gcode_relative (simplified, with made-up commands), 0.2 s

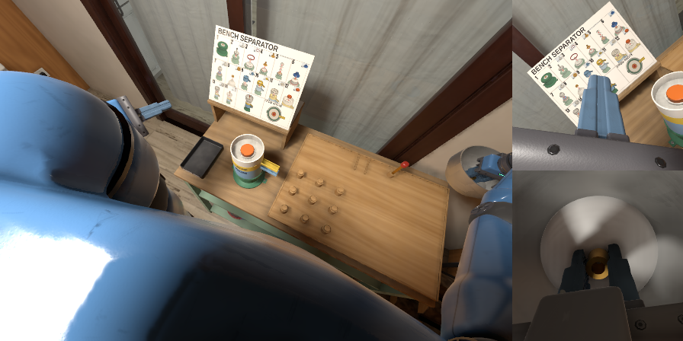R 694 -515 246, 19 0 -98, -1 -100 0, 24. L 324 410 503, 92 -33 -21, -38 -63 -67, 0. Base. Camera 87 28 902, 40 20 -90, 45 -89 0

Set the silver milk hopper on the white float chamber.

T1 G91 G1 X-2.2 Y7.5 Z0.5 A0.0 B0.0 C0.0 S0.0
T2 G91 G1 X0.0 Y0.0 Z0.0 A0.0 B0.0 C0.0 S0.2
